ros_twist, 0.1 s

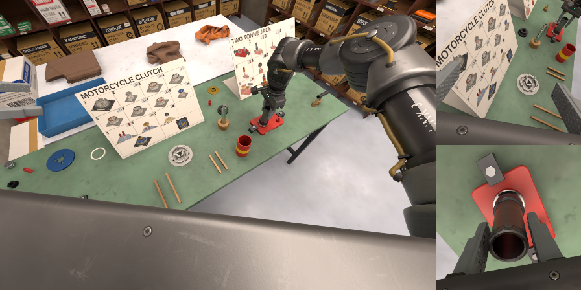R 649 -161 100, -1 -1 -100, 91 41 -1, 44. L 361 485 392, 65 -55 -53, -62 -78 5, 110. Base. Camera 117 8 672, 51 5 -86, 11 -99 0

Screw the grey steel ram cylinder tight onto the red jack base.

right_twist: {linear: {x: 0.001, y: 0.001, z: 0.009}, angular: {x: -0.08, y: 0.00, z: 0.04}}
right_gripper: {position: 0.004}
left_twist: {linear: {x: 0.000, y: 0.000, z: 0.000}, angular: {x: 0.00, y: 0.00, z: 0.00}}
left_gripper: {position: 0.110}
cmd_vel: {linear: {x: 0.000, y: 0.000}, angular: {z: 0.00}}
